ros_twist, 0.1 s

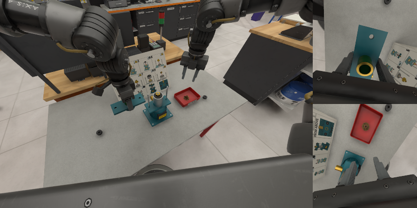R 546 -226 254, -1 1 -100, -49 -87 0, 44. L 430 88 231, 0 0 -100, 92 40 0, 58. Base. Head -6 53. Camera 124 -8 606, 60 -7 -79, -11 -99 0

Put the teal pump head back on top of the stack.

right_twist: {linear: {x: 0.057, y: -0.214, z: -0.056}, angular: {x: -0.04, y: -0.01, z: 0.98}}
right_gripper: {position: 0.044}
left_twist: {linear: {x: 0.072, y: -0.150, z: 0.144}, angular: {x: 0.00, y: 0.00, z: 0.00}}
left_gripper: {position: 0.047}
cmd_vel: {linear: {x: 0.000, y: 0.000}, angular: {z: 0.00}}
head: {pan: 0.00, tilt: 0.00}
